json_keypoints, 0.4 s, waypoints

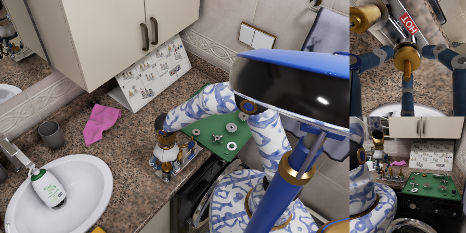R 310 295 68, 0 0 -100, -84 54 0, 45, tips 0 -31 147, 27 15 147, -26 15 147. Base. Camera -260 428 1071, 61 -17 -77, -26 -97 1
{"arm": {"points": [310.4, 294.5, 187.9, 337.4, 276.9, 67.8, 282.6, 312.3, 67.9], "thumb": [0.0, -30.8, 146.7], "index": [26.8, 15.4, 147.0], "middle": [-26.3, 15.0, 146.7]}, "base": [0.0, 0.0, 0.000]}

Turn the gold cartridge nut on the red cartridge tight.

{"arm": {"points": [310.4, 294.0, 188.4, 337.4, 301.9, 68.4, 283.1, 287.8, 68.4], "thumb": [0.0, -25.8, 146.7], "index": [21.8, 12.4, 147.0], "middle": [-21.3, 12.0, 146.7]}}
